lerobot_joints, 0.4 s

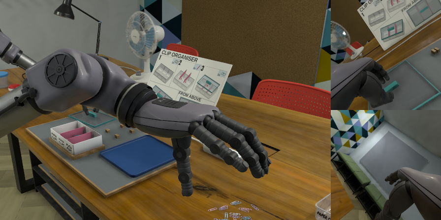R joints 25 0 95 150 55 -160, 691 -244 336, 47 -31 -82, 79 -27 55, 96, tips 15 -12 123, 26 105 124, 5 106 125, -16 106 122, -40 102 103. L joints -28 47 68 11 -24 72, 248 703 45, 0 -1 -100, -61 -79 1, 30, tips 15 -25 124, 23 -70 125, 5 -70 125, -11 -40 66, -27 -37 60. Torso joints 566. Base. Camera 636 -648 589, -5 93 -37, 100 5 0
{"right_j1.pos": 25.0, "right_j2.pos": 0.0, "right_j3.pos": 95.0, "right_j4.pos": 149.8, "right_j5.pos": 55.0, "right_j6.pos": -160.0, "right_grip.pos": 100, "right_thumb_x.pos": 15.0, "right_thumb_y.pos": -12.0, "right_thumb_z.pos": 123.1, "right_index_x.pos": 25.9, "right_index_y.pos": 105.4, "right_index_z.pos": 124.4, "right_middle_x.pos": 5.0, "right_middle_y.pos": 106.3, "right_middle_z.pos": 125.3, "right_ring_x.pos": -16.1, "right_ring_y.pos": 106.2, "right_ring_z.pos": 121.7, "right_little_x.pos": -39.7, "right_little_y.pos": 102.0, "right_little_z.pos": 103.2, "left_j1.pos": -27.7, "left_j2.pos": 47.4, "left_j3.pos": 68.5, "left_j4.pos": 10.9, "left_j5.pos": -24.5, "left_j6.pos": 72.2, "left_grip.pos": 31, "left_thumb_x.pos": 14.9, "left_thumb_y.pos": -25.0, "left_thumb_z.pos": 124.0, "left_index_x.pos": 22.5, "left_index_y.pos": -69.7, "left_index_z.pos": 125.0, "left_middle_x.pos": 5.0, "left_middle_y.pos": -69.6, "left_middle_z.pos": 125.3, "left_ring_x.pos": -11.3, "left_ring_y.pos": -40.0, "left_ring_z.pos": 66.0, "left_little_x.pos": -27.0, "left_little_y.pos": -37.5, "left_little_z.pos": 59.8, "t1.pos": 566.3, "forward.pos": 0.0, "left.pos": 0.0, "turn_left.pos": 0.0}

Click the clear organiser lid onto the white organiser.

{"right_j1.pos": 25.0, "right_j2.pos": 0.0, "right_j3.pos": 94.9, "right_j4.pos": 149.9, "right_j5.pos": 55.0, "right_j6.pos": -160.0, "right_grip.pos": 100, "right_thumb_x.pos": 15.0, "right_thumb_y.pos": -12.0, "right_thumb_z.pos": 123.1, "right_index_x.pos": 25.9, "right_index_y.pos": 105.4, "right_index_z.pos": 124.4, "right_middle_x.pos": 5.0, "right_middle_y.pos": 106.3, "right_middle_z.pos": 125.3, "right_ring_x.pos": -16.1, "right_ring_y.pos": 106.2, "right_ring_z.pos": 121.8, "right_little_x.pos": -39.7, "right_little_y.pos": 102.0, "right_little_z.pos": 103.2, "left_j1.pos": -26.1, "left_j2.pos": 46.1, "left_j3.pos": 66.6, "left_j4.pos": 10.5, "left_j5.pos": -23.9, "left_j6.pos": 70.7, "left_grip.pos": 31, "left_thumb_x.pos": 15.0, "left_thumb_y.pos": -24.9, "left_thumb_z.pos": 124.0, "left_index_x.pos": 22.8, "left_index_y.pos": -68.9, "left_index_z.pos": 125.0, "left_middle_x.pos": 5.0, "left_middle_y.pos": -69.8, "left_middle_z.pos": 124.8, "left_ring_x.pos": -11.3, "left_ring_y.pos": -39.6, "left_ring_z.pos": 66.3, "left_little_x.pos": -27.4, "left_little_y.pos": -38.0, "left_little_z.pos": 59.5, "t1.pos": 566.3, "forward.pos": 0.0, "left.pos": 0.0, "turn_left.pos": 0.0}
